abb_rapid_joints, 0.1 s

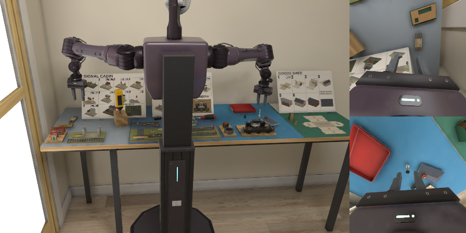R joints 88 71 -115 54 -68 14 -59, 428 -631 98, 0 0 -100, -71 -71 0, 33. L joints 107 69 -128 69 -72 14 72, 462 559 150, -1 -1 -100, 30 95 -1, 48. Torso joints 793. Base. Camera -1344 146 792, 91 -10 -40, -10 -99 1
T_ROB_R: MoveAbsJ [88.4,71.2,-114.7,54.1,-67.8,14.5,-59.1], vmax, fine, tool0;
T_ROB_R: g_MoveTo 33.0;
T_ROB_L: MoveAbsJ [107.3,69.2,-128.1,68.6,-71.8,13.9,72.2], vmax, fine, tool0;
T_ROB_L: g_MoveTo 47.5;
Set_torso [793.1];
Set_base [0.0,0.0,0.0];

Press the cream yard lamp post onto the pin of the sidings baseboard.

T_ROB_R: MoveAbsJ [88.3,71.2,-114.8,54.3,-67.6,14.4,-59.1], vmax, fine, tool0;
T_ROB_L: MoveAbsJ [98.4,69.8,-124.6,61.4,-67.6,15.1,71.9], vmax, fine, tool0;
